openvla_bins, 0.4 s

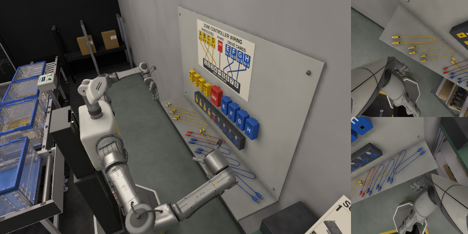R 132 227 1034, -49 2 87, 68 64 37, 104, tips 9 -10 133, 25 112 135, 7 113 135, -11 113 131. L -165 -173 1687, 15 85 -51, -33 -44 -84, 104, tips 9 10 133, 25 -112 135, 6 -113 135, -11 -113 131. Base. Camera 1856, -10 -79 -60

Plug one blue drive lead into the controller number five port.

129 148 152 134 123 157 255 128 128 128 128 128 128 128 128 128 128 128 128 128 128 128 128 128 128 255 128 128 128 128 128 128 128 128 128 128 128 128 128 128 128
